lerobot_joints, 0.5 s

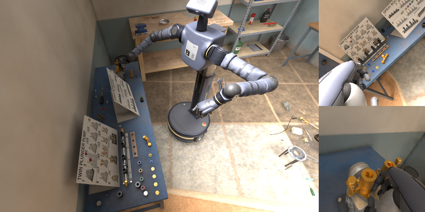R joints 23 63 -38 90 20 -67 113, 551 -535 892, 36 4 -93, 24 -97 5, 5, tips 17 33 106, 18 62 108, 7 43 74, -10 40 66, -21 39 59. L joints 111 100 -94 109 104 -71 -19, 419 460 1153, 0 0 -100, -88 48 0, 23, tips 17 -21 106, 16 -73 108, 6 -44 74, -10 -40 66, -21 -39 60. Torso joints 773. Base. Camera 874 774 1860, -32 -55 -77, -84 54 -4
{"right_j1.pos": 23.2, "right_j2.pos": 63.2, "right_j3.pos": -38.2, "right_j4.pos": 90.1, "right_j5.pos": 19.7, "right_j6.pos": -66.8, "right_j7.pos": 113.4, "right_grip.pos": 5, "right_thumb_x.pos": 17.4, "right_thumb_y.pos": 32.8, "right_thumb_z.pos": 106.1, "right_index_x.pos": 18.4, "right_index_y.pos": 61.6, "right_index_z.pos": 107.5, "right_middle_x.pos": 6.5, "right_middle_y.pos": 43.4, "right_middle_z.pos": 73.8, "right_ring_x.pos": -9.6, "right_ring_y.pos": 40.1, "right_ring_z.pos": 66.2, "right_little_x.pos": -21.0, "right_little_y.pos": 39.4, "right_little_z.pos": 59.5, "left_j1.pos": 110.7, "left_j2.pos": 99.6, "left_j3.pos": -94.2, "left_j4.pos": 108.9, "left_j5.pos": 103.9, "left_j6.pos": -71.2, "left_j7.pos": -18.9, "left_grip.pos": 24, "left_thumb_x.pos": 16.8, "left_thumb_y.pos": -20.6, "left_thumb_z.pos": 106.3, "left_index_x.pos": 16.4, "left_index_y.pos": -73.2, "left_index_z.pos": 107.9, "left_middle_x.pos": 6.4, "left_middle_y.pos": -43.7, "left_middle_z.pos": 73.8, "left_ring_x.pos": -9.8, "left_ring_y.pos": -40.4, "left_ring_z.pos": 66.0, "left_little_x.pos": -21.1, "left_little_y.pos": -38.8, "left_little_z.pos": 59.9, "t1.pos": 772.6, "forward.pos": 0.0, "left.pos": 0.0, "turn_left.pos": 0.0}

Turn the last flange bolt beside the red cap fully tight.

{"right_j1.pos": 23.2, "right_j2.pos": 63.1, "right_j3.pos": -38.2, "right_j4.pos": 89.9, "right_j5.pos": 19.7, "right_j6.pos": -66.8, "right_j7.pos": 113.5, "right_grip.pos": 0, "right_thumb_x.pos": 17.5, "right_thumb_y.pos": 35.2, "right_thumb_z.pos": 106.3, "right_index_x.pos": 19.1, "right_index_y.pos": 54.6, "right_index_z.pos": 107.8, "right_middle_x.pos": 6.5, "right_middle_y.pos": 43.5, "right_middle_z.pos": 74.0, "right_ring_x.pos": -9.7, "right_ring_y.pos": 40.1, "right_ring_z.pos": 66.2, "right_little_x.pos": -20.8, "right_little_y.pos": 39.4, "right_little_z.pos": 59.6, "left_j1.pos": 110.7, "left_j2.pos": 99.5, "left_j3.pos": -94.2, "left_j4.pos": 108.9, "left_j5.pos": 103.9, "left_j6.pos": -71.2, "left_j7.pos": -18.9, "left_grip.pos": 24, "left_thumb_x.pos": 16.9, "left_thumb_y.pos": -20.7, "left_thumb_z.pos": 106.3, "left_index_x.pos": 16.3, "left_index_y.pos": -72.7, "left_index_z.pos": 107.6, "left_middle_x.pos": 6.4, "left_middle_y.pos": -43.7, "left_middle_z.pos": 73.8, "left_ring_x.pos": -9.8, "left_ring_y.pos": -40.4, "left_ring_z.pos": 65.7, "left_little_x.pos": -20.9, "left_little_y.pos": -38.7, "left_little_z.pos": 59.9, "t1.pos": 772.6, "forward.pos": 0.0, "left.pos": 0.0, "turn_left.pos": 0.0}
